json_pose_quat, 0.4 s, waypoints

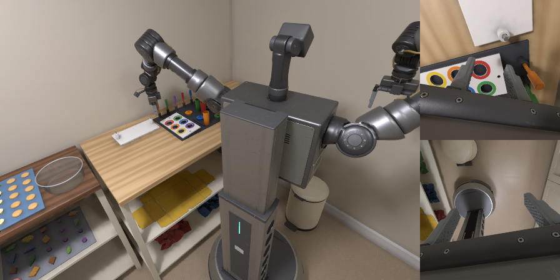R 427 -309 272, 0 0 -100, 0 -100 0, 110. L 72 763 109, 2 1 -100, 62 79 2, 50. Base. Camera -635 -289 754, 60 54 -59, 63 -77 -7
{"right": {"position": [0.427, -0.309, 0.272], "rotation": [0.001, 1.000, 0.000, 0.000], "gripper": 0.110}, "left": {"position": [0.072, 0.763, 0.109], "rotation": [0.007, 0.326, 0.945, 0.010], "gripper": 0.050}, "base": [0.000, 0.000, 0.000]}

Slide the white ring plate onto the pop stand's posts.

{"right": {"position": [0.427, -0.310, 0.272], "rotation": [0.000, 1.000, 0.000, 0.000]}, "left": {"position": [0.100, 0.712, 0.090], "rotation": [0.021, 0.537, 0.843, 0.021]}}
